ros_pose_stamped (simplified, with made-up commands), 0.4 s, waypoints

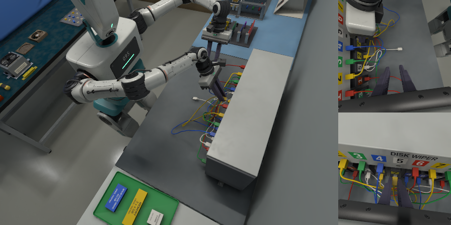R 591 91 155, 50 -2 -87, -4 -100 0, 16. L 471 242 198, 0 -35 -94, -100 0 0, 30. Base. Camera 712 -481 968, -33 41 -85, 88 46 -13
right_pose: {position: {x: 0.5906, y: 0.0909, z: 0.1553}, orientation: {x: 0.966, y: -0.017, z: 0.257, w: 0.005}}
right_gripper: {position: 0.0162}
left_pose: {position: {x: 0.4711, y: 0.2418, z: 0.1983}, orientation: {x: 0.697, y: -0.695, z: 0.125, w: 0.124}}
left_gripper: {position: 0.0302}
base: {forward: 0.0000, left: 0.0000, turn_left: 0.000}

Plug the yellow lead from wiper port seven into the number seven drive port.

right_pose: {position: {x: 0.6028, y: 0.0901, z: 0.0701}, orientation: {x: 0.966, y: -0.005, z: 0.257, w: 0.002}}
right_gripper: {position: 0.0000}
left_pose: {position: {x: 0.4473, y: 0.2672, z: 0.1937}, orientation: {x: 0.641, y: -0.747, z: 0.113, w: 0.133}}
